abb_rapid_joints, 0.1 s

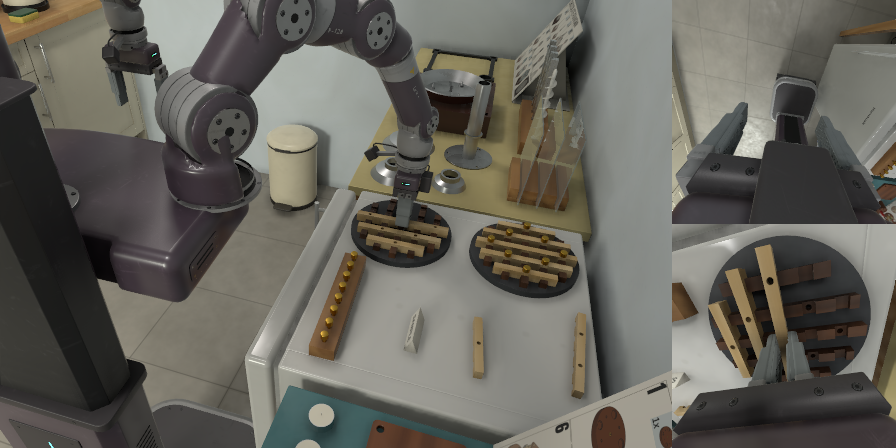R joints 33 43 51 54 -6 37 63, 404 -432 43, -10 0 -99, 99 -2 -10, 13. L joints -7 19 12 119 0 30 7, 387 147 231, 0 0 -100, 0 -100 0, 94. Torso joints 831. Base. Camera -475 -504 704, 76 19 -62, 27 -96 3
T_ROB_R: MoveAbsJ [33.5,42.7,50.9,54.2,-5.7,37.0,62.5], vmax, fine, tool0;
T_ROB_R: g_MoveTo 13.1;
T_ROB_L: MoveAbsJ [-7.1,19.3,11.5,119.5,0.1,29.7,7.0], vmax, fine, tool0;
T_ROB_L: g_MoveTo 94.0;
Set_torso [831.3];
Set_base [0.0,0.0,0.0];

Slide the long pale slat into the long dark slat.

T_ROB_R: MoveAbsJ [33.4,43.3,50.6,53.7,-5.8,37.1,62.7], vmax, fine, tool0;
T_ROB_R: g_MoveTo 0.0;
Set_base [-0.1,-0.1,0.0];
